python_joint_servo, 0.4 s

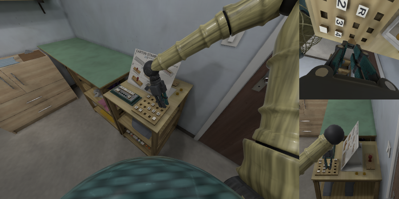R joints 135 23 41 120 -52 -75 15, 548 -129 92, -27 -32 -91, 75 -66 1, 21. Torso joints 514. Head -5 46. Camera 130 -7 564, 70 -6 -71, -8 -100 0
arm.servo_j([2.359, 0.396, 0.719, 2.087, -0.900, -1.307, 0.269])
arm.gripper.move(0.021)
torso.move(0.514)
head.move(-0.083, 0.795)

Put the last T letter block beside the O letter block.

arm.servo_j([2.305, 0.274, 0.796, 1.906, -0.819, -1.373, 0.245])
arm.gripper.move(0.011)
torso.move(0.515)
